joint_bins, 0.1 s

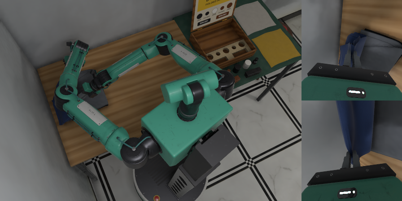R joints 76 2 -102 80 -114 20 103, 586 269 152, 21 80 -56, -14 -55 -83, 8. L joints 89 14 -111 58 73 -87 -146, 768 217 155, 14 51 -85, -20 -83 -53, 7. Torso joints 691. Base. Camera -145 383 1559, 30 -28 -91, -63 -78 3

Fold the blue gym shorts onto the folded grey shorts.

126 131 128 130 125 128 128 13 126 124 127 125 127 127 130 12 128 128 128 128
